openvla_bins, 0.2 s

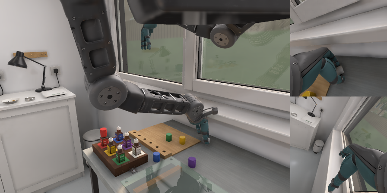R 6 -265 1001, 3 96 26, -27 -24 93, 96, tips 15 -12 123, 21 106 124, 4 106 125, -13 107 122. L 274 188 827, 28 95 17, -33 26 -91, 25, tips 15 -20 124, 15 -75 125, 6 -44 74, -10 -40 66. Camera 432, -3 -96 -27

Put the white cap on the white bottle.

128 128 128 128 128 128 255 128 128 128 128 128 128 128 128 128 128 128 128 128 128 128 128 128 128 50 128 125 128 127 131 128 128 128 128 128 128 128
